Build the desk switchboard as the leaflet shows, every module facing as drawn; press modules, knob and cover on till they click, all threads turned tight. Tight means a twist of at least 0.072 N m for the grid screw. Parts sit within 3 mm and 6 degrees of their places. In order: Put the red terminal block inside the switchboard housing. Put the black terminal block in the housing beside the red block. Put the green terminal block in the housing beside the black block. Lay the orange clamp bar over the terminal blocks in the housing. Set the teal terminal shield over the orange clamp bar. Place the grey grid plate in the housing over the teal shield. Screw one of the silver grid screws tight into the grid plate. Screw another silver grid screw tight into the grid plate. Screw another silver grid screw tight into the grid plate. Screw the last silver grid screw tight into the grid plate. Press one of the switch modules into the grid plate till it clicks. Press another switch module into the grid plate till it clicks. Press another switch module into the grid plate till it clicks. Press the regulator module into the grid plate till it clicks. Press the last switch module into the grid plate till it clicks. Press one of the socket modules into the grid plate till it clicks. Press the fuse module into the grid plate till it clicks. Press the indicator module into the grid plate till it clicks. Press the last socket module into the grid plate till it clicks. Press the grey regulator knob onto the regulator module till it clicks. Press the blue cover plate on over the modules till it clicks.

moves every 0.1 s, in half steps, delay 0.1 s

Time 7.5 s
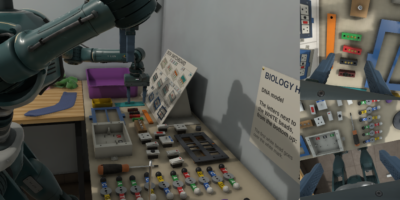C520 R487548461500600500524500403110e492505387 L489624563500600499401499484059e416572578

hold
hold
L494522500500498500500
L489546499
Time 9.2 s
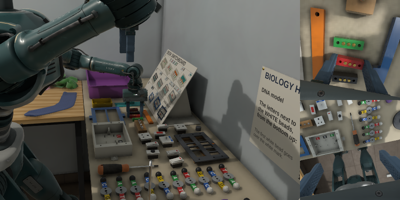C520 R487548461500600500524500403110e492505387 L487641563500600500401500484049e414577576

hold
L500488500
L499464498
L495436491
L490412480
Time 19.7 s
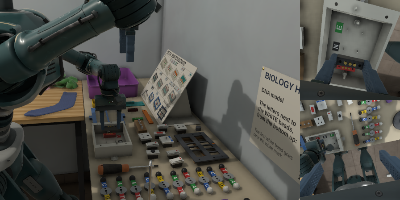C520 R487548461500600500524500403110e492505387 L468628500499600500403499475049e434579566

L500530500
hold
hold
hold
L500514500500498500500
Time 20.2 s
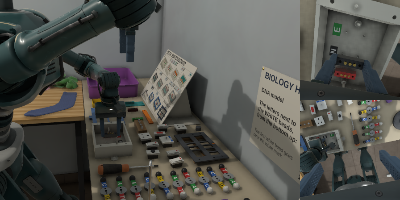C520 R487548461500600500524500403110e492505387 L468634499500600500403500475049e432582565

L500526500
L500520500
hold
hold
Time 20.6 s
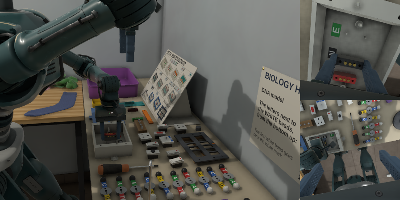C520 R487548461500600500524500403110e492505387 L468637500500600500403500474049e432583565

hold
L500500500499498498500
L499502498
L498506499502500499500
L500510500
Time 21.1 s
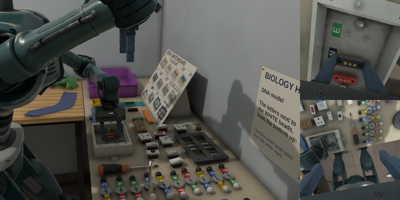C520 R487548461500600500524500403110e492505387 L468638499501600499404501474049e431583565

L500514500500500500500
L500516500
L500512500
L500504500
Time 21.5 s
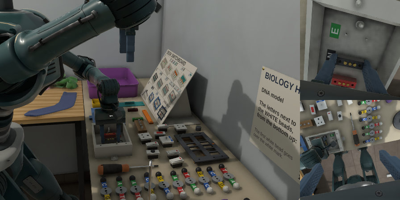C520 R487548461500600500524500403110e492505387 L468641499501600500403501474049e431584564

hold
hold
L500504500500500500510
hold
hold
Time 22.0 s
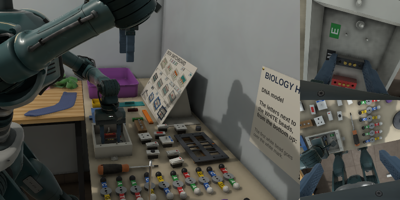C520 R487548460500600500524500403110e492505387 L468641500500600500403500474054e431584564

hold
L500484500
L500458500
L501428504
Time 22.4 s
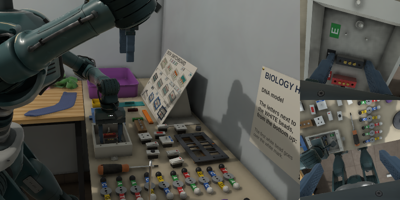C520 R487548461500600500524500403110e492505387 L468639499500600500403500474059e431584564

L500402508
L510398526
L522414556
L535442584
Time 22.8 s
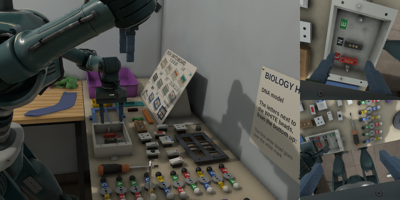C520 R487548460500600500524500403110e492505387 L470618504501600500403501474059e434577567

L542472600
L546492609
L549500611
L549502611502502501500
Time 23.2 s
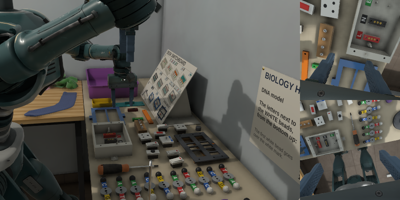C520 R487548461500600500524500403110e492505387 L479612527500600499404500474059e426567577

L548506609
L543522598
L533548578499500498500
L521562550
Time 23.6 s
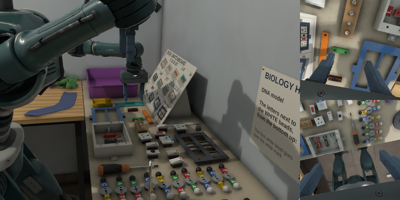C520 R487548461500600500524500403110e492505387 L488616549500600500403500475059e421563580

L511562524
L506546507
L502522499
hold
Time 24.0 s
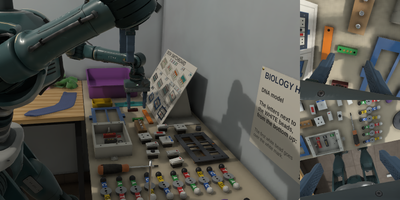C520 R487548461500600500524500403110e492505387 L490627555500600500403500475059e420567579

hold
hold
hold
L505518503
L509538504
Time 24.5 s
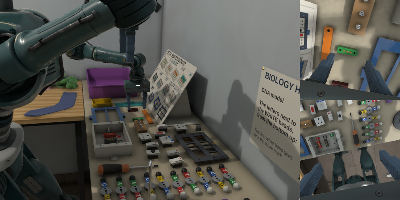C520 R487548461500600500524500403110e492505387 L490628555500600500403500475059e420567579

L507548502
L505548503
L502542501
L500534500
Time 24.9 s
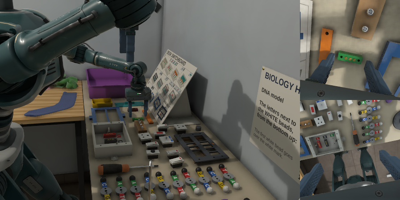C520 R487548461500600500524500403110e492505387 L492638555500600500403500475059e421570577

L500518500
L500506500
hold
hold
L500500500500500500478
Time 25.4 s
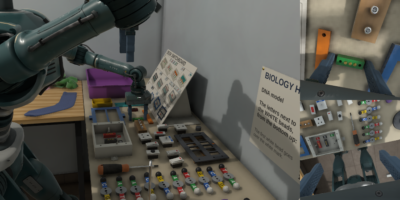C520 R487548461500600500524500403110e492505387 L492642555500600500403500475059e421572576

hold
hold
hold
L500496500
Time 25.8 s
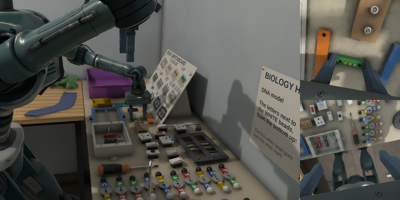C520 R487548461500600500524500403110e492505387 L492642555500600500403500475049e421572576

L499474498
L498448494
L493422483
L487406470
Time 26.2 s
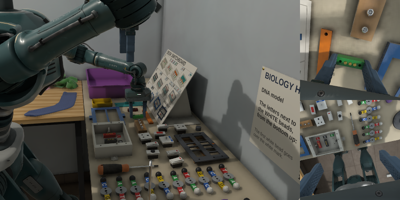C520 R487548461500600500524500403110e492505387 L491636555500600500403500475049e421570577

L483408447
L474424424501500502500
L469450407
L466470397
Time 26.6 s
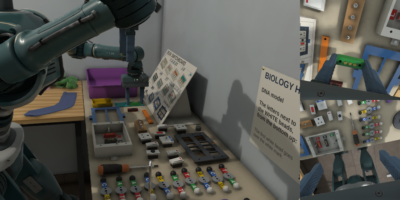C520 R487548461500600500524500403110e492505387 L488617543501600500403501475049e422565579

L465486394
L464496392
L464500392
L464502392e559508458
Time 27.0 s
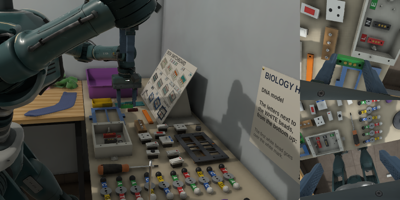C520 R487548461500600500524500403110e492505387 L481612519500600500403500475049e431569573

L465508394500500500500e563500453
L467518401e560500449
L474534424e542510457
L484548451e520522467
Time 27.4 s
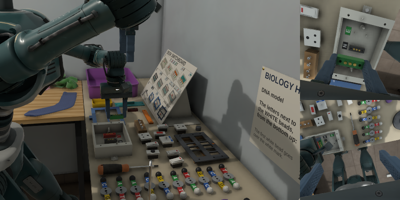C520 R487548460500600500524500403110e492505387 L474615496500600501403500475049e444570563

L492560471
L498564486
L498558492
L499548498
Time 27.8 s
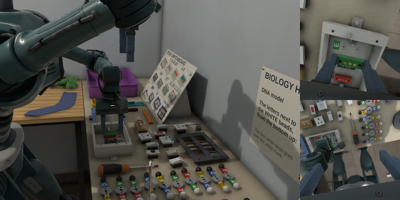C520 R487548461500600500524500403110e492505387 L472627488500600501403500475049e446576558

L500528500
hold
hold
hold
